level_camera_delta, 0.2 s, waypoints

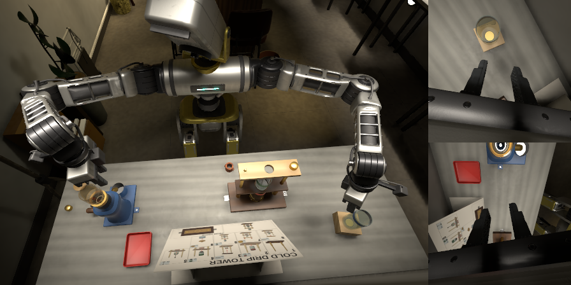R -324 554 226, 1 100 -1, -31 1 95, 32. L 443 701 185, 26 94 -22, -67 1 -74, 40. Base. Camera 1705, -1 86 52, 100 2 0

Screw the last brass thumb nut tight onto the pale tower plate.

R503500501500500500500 L502498502500501500500 B504500493
